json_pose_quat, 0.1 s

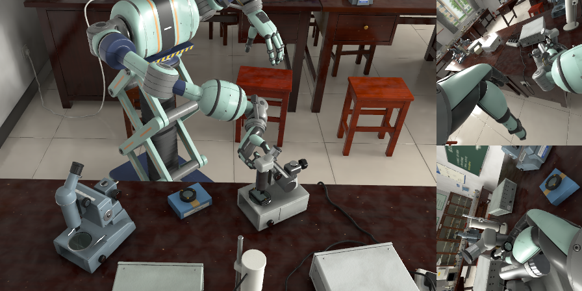R 756 -174 168, 97 -25 -1, -23 -88 -42, 11, tips 14 27 124, 16 62 124, 7 45 70, -10 42 61. L 516 69 328, 0 0 -100, -100 0 0, 96, tips 15 12 123, 21 -106 124, 4 -106 125, -13 -107 122. Camera 1317 -900 975, -55 54 -63, 69 72 1
{"right": {"position": [0.756, -0.174, 0.168], "rotation": [0.064, -0.667, 0.241, -0.702], "gripper": 0.011, "thumb": [0.014, 0.027, 0.124], "index": [0.016, 0.062, 0.124], "middle": [0.007, 0.045, 0.070], "ring": [-0.010, 0.042, 0.061]}, "left": {"position": [0.516, 0.069, 0.328], "rotation": [0.000, -0.707, 0.707, 0.001], "gripper": 0.096, "thumb": [0.015, 0.012, 0.123], "index": [0.021, -0.106, 0.124], "middle": [0.004, -0.106, 0.125], "ring": [-0.013, -0.107, 0.122]}}

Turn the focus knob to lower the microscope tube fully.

{"right": {"position": [0.755, -0.173, 0.169], "rotation": [0.064, -0.666, 0.241, -0.703], "gripper": 0.017, "thumb": [0.015, 0.023, 0.124], "index": [0.016, 0.067, 0.124], "middle": [0.007, 0.045, 0.069]}, "left": {"position": [0.515, 0.069, 0.328]}}
